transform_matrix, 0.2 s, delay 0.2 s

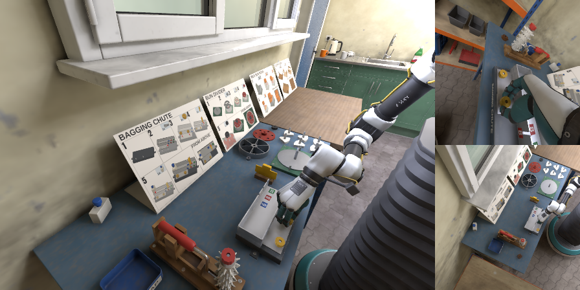R 347 -331 50, 0 1 -100, 97 -23 0, 20, tips 15 31 124, 24 66 125, 6 66 125, -10 42 57, -22 41 52. Base. Camera 798 -218 586, -59 -59 -55, -73 69 4
matrix: 0.233 0.972 0.002 0.347 0.972 -0.233 0.013 -0.331 0.013 -0.001 -1.000 0.050; gripper: 0.020; thumb: 0.015 0.031 0.124; index: 0.024 0.066 0.125; middle: 0.006 0.066 0.125; ring: -0.010 0.042 0.057; little: -0.022 0.041 0.052
base: 0.000 0.000 0.000

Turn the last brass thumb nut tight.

matrix: 0.366 0.931 0.001 0.347 0.931 -0.366 0.005 -0.333 0.005 0.000 -1.000 0.051; gripper: 0.005; thumb: 0.017 0.052 0.117; index: 0.022 0.056 0.122; middle: 0.006 0.056 0.122; ring: -0.011 0.042 0.056; little: -0.021 0.041 0.052
